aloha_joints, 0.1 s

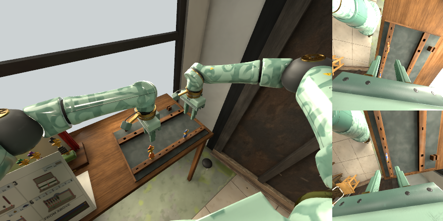R joints 96 45 -110 90 -112 86 -88, 494 -271 235, 0 0 -100, 96 29 0, 40. L joints 84 1 -93 79 115 -103 38, 427 -56 242, 0 1 -100, 96 30 0, 40. Torso joints 482. Base. Camera 106 -26 684, 69 -22 -69, -31 -95 0
[1.471, 0.017, -1.630, 1.381, 2.012, -1.803, 0.667, 0.36, 1.669, 0.780, -1.920, 1.565, -1.959, 1.498, -1.533, 0.36, 0.482, 0.000, 0.000, 0.000]

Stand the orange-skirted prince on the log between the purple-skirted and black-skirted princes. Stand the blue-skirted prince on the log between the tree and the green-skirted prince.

[1.374, 0.006, -1.657, 1.337, 1.891, -1.731, 0.616, 0.36, 1.569, 0.759, -1.922, 1.523, -1.984, 1.403, -1.497, 0.36, 0.482, 0.000, 0.000, 0.000]
